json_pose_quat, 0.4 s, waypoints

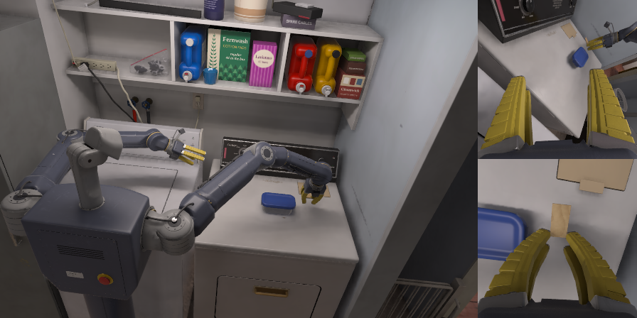R 626 -751 987, 33 3 -94, 8 -100 0, 26. L 664 -188 1124, 24 -84 -49, -55 -53 65, 100. Camera -648 -434 2028, 83 3 -55, 10 -99 8
{"right": {"position": [0.626, -0.751, 0.987], "rotation": [0.007, -0.985, -0.040, -0.168], "gripper": 0.026}, "left": {"position": [0.664, -0.188, 1.124], "rotation": [0.442, 0.840, -0.196, 0.246], "gripper": 0.100}}

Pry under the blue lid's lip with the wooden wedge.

{"right": {"position": [0.631, -0.751, 0.960], "rotation": [0.017, -0.981, -0.089, -0.170], "gripper": 0.022}, "left": {"position": [0.640, -0.264, 1.062], "rotation": [0.467, 0.755, -0.352, 0.298]}}
